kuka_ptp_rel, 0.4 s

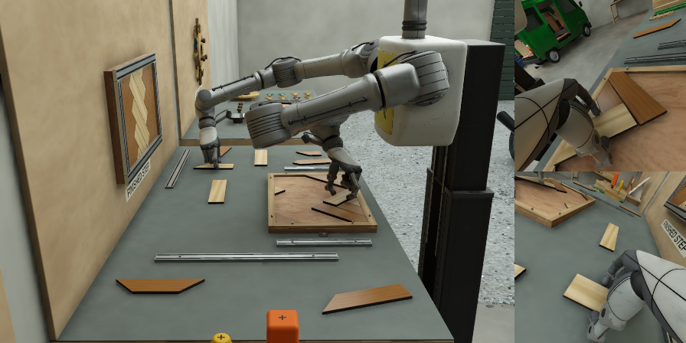R joints 63 55 -71 63 127 -74 -75, 644 -342 9, -21 1 -98, 4 100 0, 33, tips 14 17 124, 16 85 126, 7 47 80, -11 43 71. L joints 74 13 -92 132 105 -98 -84, 243 40 31, 11 17 -98, 71 -70 -4, 26, tips 15 -21 122, 17 -78 124, 7 -48 69, -11 -46 61. Torso joints 746. Base. Camera 465 1402 579, 2 -95 -32, -100 -1 -2

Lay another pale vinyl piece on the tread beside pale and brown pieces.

R: PTP_REL {A1 -0.11, A2 0.06, A3 -0.01, A4 0.16, A5 -0.02, A6 0.13, A7 0.00}
R: GRIP(33.0)
L: PTP_REL {A1 0.19, A2 -0.71, A3 -0.90, A4 0.26, A5 -1.25, A6 -0.07, A7 1.70}
L: GRIP(11.2)
